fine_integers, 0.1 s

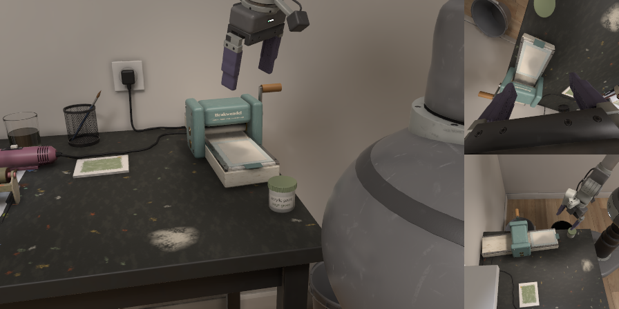R 465 141 241, 33 9 -94, -60 79 -13, 94. Camera -283 313 379, 92 -17 -36, -19 -98 -1
46529,14109,24063,-9181,26436,-348,9400

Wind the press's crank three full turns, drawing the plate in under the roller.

49735,11074,24231,-11152,24659,-397,9400
